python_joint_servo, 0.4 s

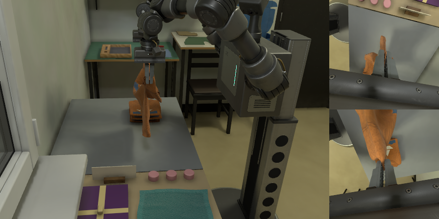R joints 141 16 -121 99 -70 46 -102, 495 -158 364, 0 -1 -100, 100 0 0, 5. L joints 140 17 -120 98 -71 45 76, 499 159 365, 0 0 -100, 100 -1 0, 3. Torso joints 660. Base. Camera 584 1256 770, -12 -89 -43, -99 12 3
right.servo_j([2.458, 0.282, -2.103, 1.726, -1.215, 0.795, -1.783])
right.gripper.move(0.005)
left.servo_j([2.446, 0.288, -2.090, 1.713, -1.233, 0.786, 1.325])
left.gripper.move(0.003)
torso.move(0.660)
base.move(0.000, 0.000, 0.000)

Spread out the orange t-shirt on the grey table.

right.servo_j([2.451, 0.285, -2.103, 1.734, -1.209, 0.785, -1.776])
right.gripper.move(0.007)
left.servo_j([2.439, 0.292, -2.086, 1.723, -1.230, 0.776, 1.336])
left.gripper.move(0.000)
torso.move(0.703)
